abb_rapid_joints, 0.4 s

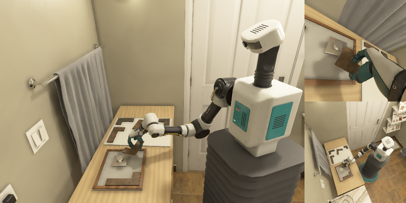R joints 6 22 106 -2 -84 44, 454 -399 73, 1 1 -100, 76 -65 0, 37, tips 15 19 124, 25 71 126, 7 71 125, -10 42 56, -22 42 51. Torso joints 395. Base. Camera 608 564 861, -25 -86 -45, -95 30 -6
MoveAbsJ [6.4,22.3,106.3,-2.0,-83.8,43.7], vmax, fine, tool0;
g_MoveTo 37.1;
Set_thumb [14.7,19.0,124.4];
Set_index [25.1,70.9,125.7];
Set_middle [7.5,71.3,125.4];
Set_ring [-9.9,42.2,56.0];
Set_little [-21.8,41.6,51.0];
Set_torso [394.6];
Set_base [0.0,0.0,0.0];

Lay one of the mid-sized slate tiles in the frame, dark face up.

MoveAbsJ [2.8,20.4,109.1,5.6,-76.4,27.7], vmax, fine, tool0;
g_MoveTo 22.3;
Set_thumb [19.3,58.1,110.4];
Set_index [21.8,49.8,119.5];
Set_middle [5.9,51.7,118.2];
Set_ring [-10.1,42.1,56.1];
Set_little [-21.1,40.8,51.8];
Set_base [-0.1,-0.1,0.0];
